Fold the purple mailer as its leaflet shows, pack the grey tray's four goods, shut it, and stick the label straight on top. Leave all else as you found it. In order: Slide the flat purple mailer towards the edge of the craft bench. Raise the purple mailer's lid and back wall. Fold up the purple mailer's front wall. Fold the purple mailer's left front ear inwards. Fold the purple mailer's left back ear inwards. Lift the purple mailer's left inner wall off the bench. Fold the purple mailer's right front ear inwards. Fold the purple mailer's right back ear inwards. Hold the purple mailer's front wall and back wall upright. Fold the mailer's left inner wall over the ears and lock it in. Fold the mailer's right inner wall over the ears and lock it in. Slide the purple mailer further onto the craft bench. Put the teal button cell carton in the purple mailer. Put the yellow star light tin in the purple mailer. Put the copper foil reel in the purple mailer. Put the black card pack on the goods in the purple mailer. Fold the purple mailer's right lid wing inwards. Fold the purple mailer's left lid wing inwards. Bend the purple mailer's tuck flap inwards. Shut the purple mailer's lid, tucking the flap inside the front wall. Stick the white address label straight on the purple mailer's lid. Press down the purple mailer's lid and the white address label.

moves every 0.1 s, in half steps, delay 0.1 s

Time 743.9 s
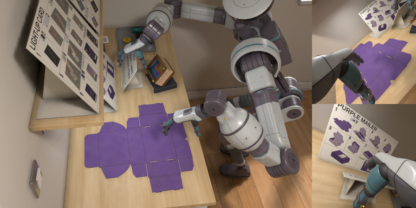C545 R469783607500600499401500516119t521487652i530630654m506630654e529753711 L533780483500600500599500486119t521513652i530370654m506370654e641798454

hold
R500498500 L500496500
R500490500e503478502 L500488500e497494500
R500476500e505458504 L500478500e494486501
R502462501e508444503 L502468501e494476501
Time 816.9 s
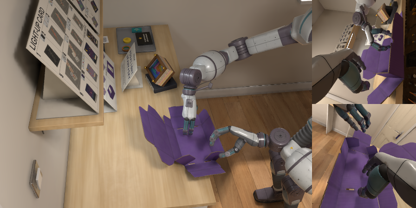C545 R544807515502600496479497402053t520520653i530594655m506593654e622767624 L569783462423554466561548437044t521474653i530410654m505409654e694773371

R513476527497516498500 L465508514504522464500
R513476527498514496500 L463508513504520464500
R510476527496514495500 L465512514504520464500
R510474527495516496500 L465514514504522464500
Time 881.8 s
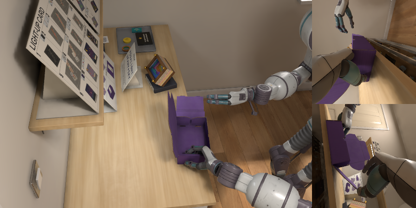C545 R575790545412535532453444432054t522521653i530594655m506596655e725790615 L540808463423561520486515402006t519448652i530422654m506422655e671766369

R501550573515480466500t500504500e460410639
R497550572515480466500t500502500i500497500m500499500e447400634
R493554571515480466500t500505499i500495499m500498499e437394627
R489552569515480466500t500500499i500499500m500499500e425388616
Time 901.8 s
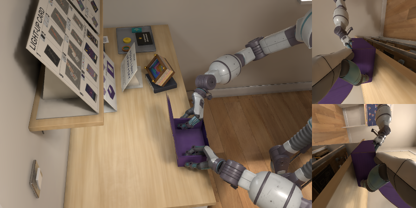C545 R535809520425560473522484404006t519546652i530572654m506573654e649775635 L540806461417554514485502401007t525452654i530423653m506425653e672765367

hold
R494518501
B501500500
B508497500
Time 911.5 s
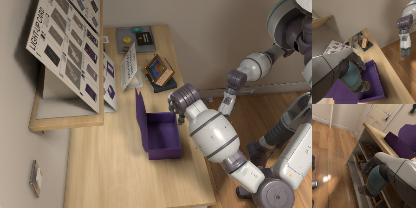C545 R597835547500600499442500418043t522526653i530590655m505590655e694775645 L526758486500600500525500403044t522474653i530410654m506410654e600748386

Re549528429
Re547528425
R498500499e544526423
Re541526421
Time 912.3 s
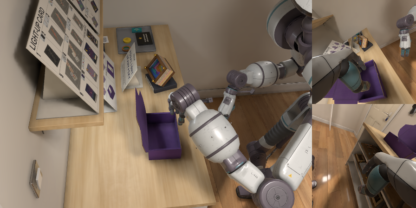C545 R597835547500600499442500418043t522526653i530590655m505590655e712786615 L526758486500600500525500403044t522474653i530410654m506410654e600748386

Re524516409
Re517512436
hold
hold
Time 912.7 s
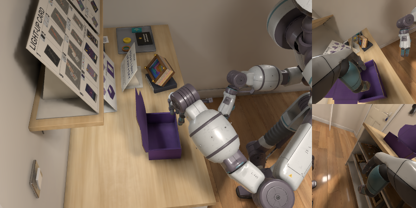C545 R597835547500600499442500418043t522526653i530590655m505590655e717789598 L526758486500600500525500403044t522474653i530410654m506410654e600748386

hold
hold
hold
hold
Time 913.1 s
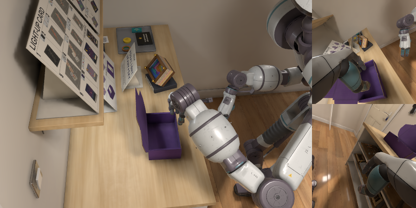C545 R597835547500600500442500418043t522526653i530590655m505590655e717789598 L526758486500600500525500403044t522474653i530410654m506410654e600748386

B500498500
B500496500
B500493501
B501491501
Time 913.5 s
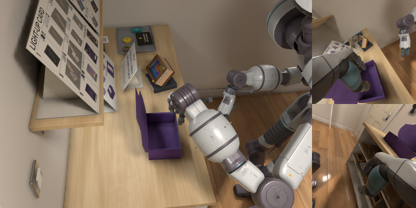C545 R597835548500600500442500418043t522526653i530590655m505590655e717789598 L526758487500600500525500403044t522474653i530410654m506410654e600748386

B501488501
B501486500
B501484501
B502482501
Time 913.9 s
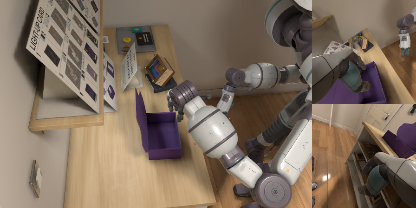C545 R596835553500600500442500418043t522526653i530590655m505590655e716789603 L525758492500600500525500403044t522474653i530410654m506410654e599748391

B502480501
B502478501
B502475502
B502473502
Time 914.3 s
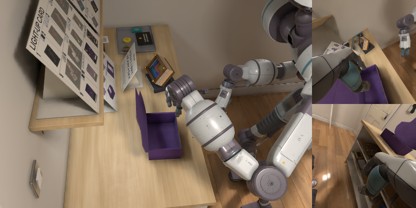C545 R594835561500600500443500418043t522526653i530590655m505590655e714789611 L523758499500600500525500403044t522474653i530410654m506410654e598748398

B502471502
B502470502
B502468502
B502467502
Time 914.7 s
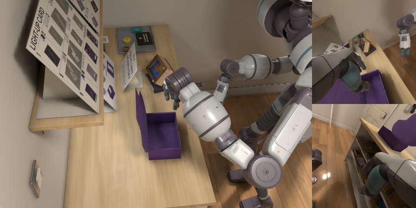C545 R591835573500600500443500418043t522526653i530590655m505590655e711789622 L521758511500600500526500403044t522474653i530410654m506410654e597748409

B503465502
B503464502
B503463502
B503462502
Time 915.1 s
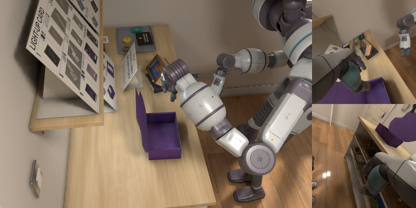C545 R588835586500600500444500417043t522526653i530590655m505590655e708789637 L519758524500600500526500404044t522474653i530410654m506410654e594748423

B503460502
B503459502
B503458503
B504458503
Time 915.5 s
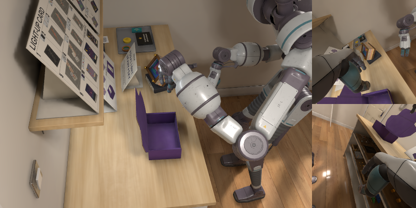C545 R585835602500600500444500417043t522526653i530590655m505590655e704789653 L515758539500600500527500404044t522474653i530410654m506410654e592748438

B504458503
B503458502
B503457502
B503457503
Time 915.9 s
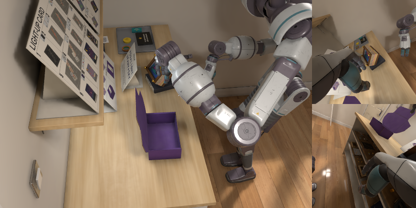C545 R581835618500600500445500417043t522526653i530590655m505590655e699789670 L512758555500600500528500404044t522474653i530410654m506410654e589748455

B503457503
B503457503
B504458502
B504458502
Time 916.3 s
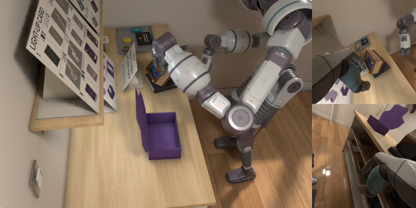C545 R576835635500600500445500416043t522526653i530590655m505590655e695789688 L508758571500600500529500404044t522474653i530410654m506410654e586748472

B503459502
B503459503
B503460503
B503461502
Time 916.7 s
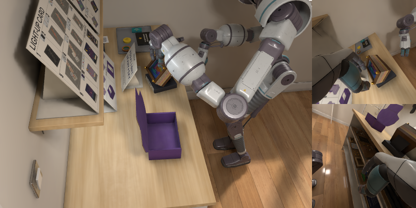C545 R572835651500600500446500416043t522526653i530590655m505590655e690789705 L504758587500600500529500404044t522474653i530410654m506410654e583748488

B503463502
B503464502
B503465502
B502467502
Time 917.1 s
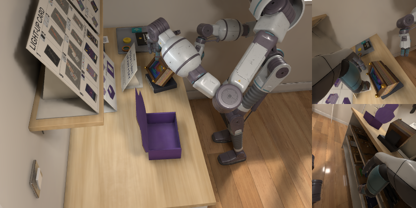C545 R568835665500600500446500416043t522526653i530590655m505590655e686789720 L501758601500600500530500405044t522474653i530410654m506410654e580748502

B502469502
B502470502
B503471502
B502473502
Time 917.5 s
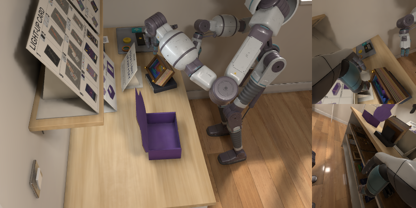C545 R565835677500600500447500415043t522526653i530590655m505590655e682789733 L498758612500600500530500405044t522474653i530410654m506410654e578748515

B502476501
B502478501
B502480501
B501482502
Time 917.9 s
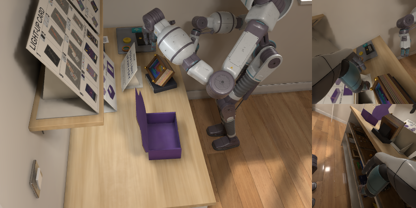C545 R563835687500600500447500415043t522526653i530590655m505590655e679789743 L496758621500600500531500405044t522474653i530410654m506410654e576748525

B501484501
B501486501
B501489500
B501491501
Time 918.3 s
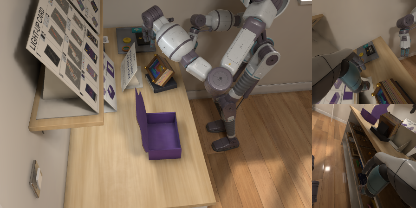C545 R561835693500600500448500415043t522526653i530590655m505590655e677789750 L494758627500600500531500405044t522474653i530410654m506410654e574748531

B500493500
hold
hold
hold
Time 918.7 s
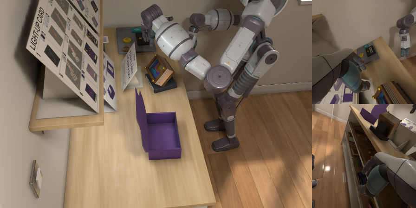C545 R560835695500600500448500415043t522526653i530590655m505590655e677789753 L494758629500600500531500405044t522474653i530410654m506410654e574748534

hold
hold
hold
hold
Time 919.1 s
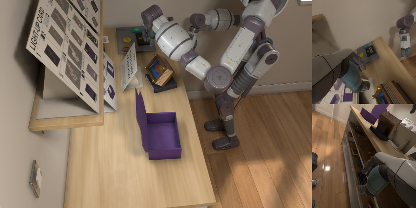C545 R560835695500600500448500415043t522526653i530590655m505590655e677789753 L494758629500600500531500405044t522474653i530410654m506410654e574748534

hold
hold
L494500525500502500500t500499500i500501500m500501500
L487500555500506500500t500495500i500504500m500504500
L479500586500510500500t500492500i500508500m500508500
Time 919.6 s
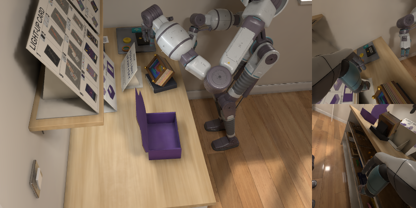C545 R560835695500600500448500415043t522526653i530590655m505590655e677789753 L494758630500600500531500405044t522474653i530410654m506410654e573748535

L473500602500510500500t500489500i500510500m500510500
L471502610500510500500t500489500i500511500m500511500
L473502609500510500500t500499500i500501500m500499500
L474504610502510501500t500494498i500504499m500502499
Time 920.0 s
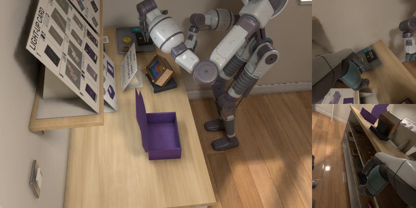C545 R560835695500600500448500415043t522526653i530590655m505590655e677789753 L489758650501600500524500403023t522464653i530420655m506420654e559750548

L476508611500510503500t499500500i500502500m500502500
L479514611500508503500t500497500i500504500
L478520608500508503500t500499501i500503501m500503501
L481526607502506501500t500499500i500501500m500500501
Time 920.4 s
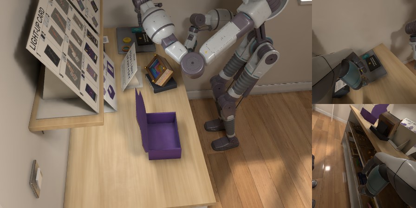C545 R560835695500600500448500415043t522526653i530590655m505590655e677789752 L484759673500600500517499401017t521461653i530424654m506423654e547750566

L482530606502504501500t501492498i500505498m500503499
L485538605t500498500i500501500m500502500
L486542604500502503500t500496499i500503499m500502499
L488544605t500493498i500506499m500503499
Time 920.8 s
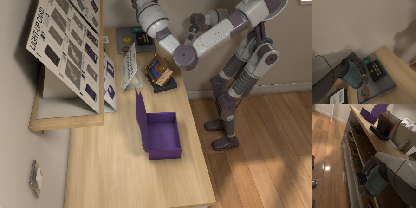C545 R560835695500600500448500415043t522526653i530590655m505590655e677789753 L480766695501600500514500401009t522456652i530428653m506426654e540752583

L487546602t500501500i500499500m500501500
L487548602502500501500t499504501m500499500e487504579
L487548602t499506502m500498501
L487544602i500498501e481486573
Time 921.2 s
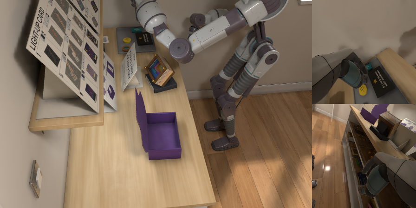C545 R560835695500600500448500415043t522526653i530590655m505590655e677789753 L477775716501600499513499401008t522456652i530428654m506427654e536753601

L489548601502502501500e471462560
L488550595e463440550
L486554587e466436547
L490566557e475452531
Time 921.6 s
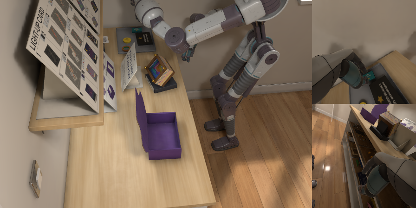C545 R560835695500600500448500415043t522526653i530590655m505590655e677789753 L475784737501600499511499401013t521459653i530426655m506425654e530746615

L494572528e486470512
L498566506e492482497
L497550498e494486495
L498530496e498494493
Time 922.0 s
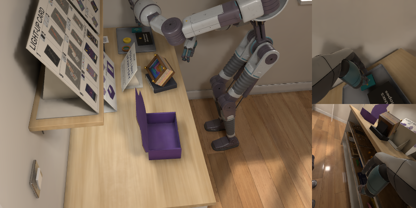C545 R560835695500600500448500415043t522526653i530590655m505590655e677789753 L474798746501600499511499401013t521459653i530426655m506425655e527738620

hold
L500500500
hold
L500502500
L500512500
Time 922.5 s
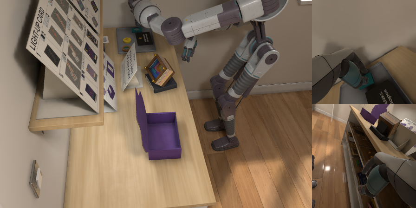C545 R560835695500600500448500415043t522526653i530590655m505590655e677789753 L474801746500600500511500401013t521459653i530426655m506425654e526737620

L500524500
L502532501
L502530501
L502522501
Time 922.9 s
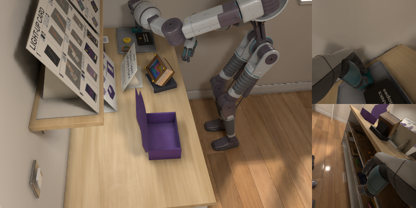C545 R560835695500600500448500415043t522526653i530590655m505590655e677789753 L474805746501600500512500401013t521459653i530426655m506425655e527739621

L500512500
hold
L498508499
L487506498t501499500
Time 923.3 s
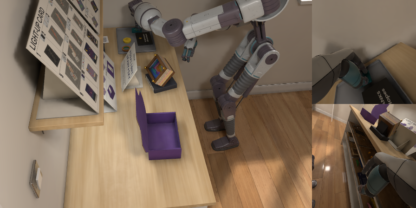C545 R561835695500600500448500415043t522526653i530590655m505590655e677789753 L474807746500600500512500401013t521459653i530426655m506425655e528740621

L475506494
L466506492i500499500
L463506493
L461506492t498501500
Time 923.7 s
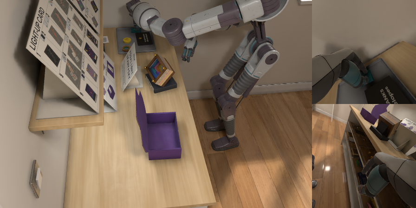C545 R561835695500600500448500415043t522526653i530590655m505590655e677789753 L471807745501600500511500401011t523457653i530427655m506425654e528740623

L461504492
L463506490t497502500
L464506491t497502501
L465506490t497503501
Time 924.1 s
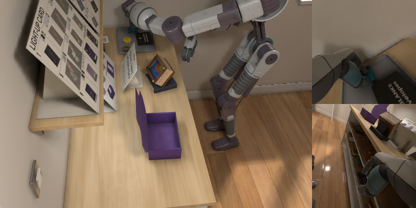C545 R561835695500600500448500415043t522526653i530590655m505590655e677789753 L463807744501600500511500401011t523457653i530426654m506425654e527739627

L468506486
L474506481
L479506477
L486506475t501500500i499499500
